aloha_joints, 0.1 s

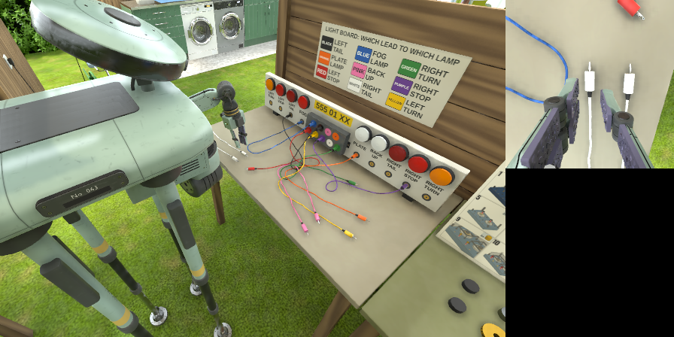R joints -105 86 71 126 -105 -97 59, 523 222 889, 12 -18 -98, -98 -15 -9, 24. Torso joints 612. Base. Camera 44 -544 1559, 43 60 -68, 81 -59 -1
[-1.839, 1.503, 1.245, 2.198, -1.835, -1.699, 1.030, 0.20, 0.612, 0.000, 0.000, 0.000]

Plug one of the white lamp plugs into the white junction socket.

[-1.849, 1.475, 1.305, 2.214, -1.779, -1.666, 1.038, 0.20, 0.614, 0.000, 0.000, 0.000]
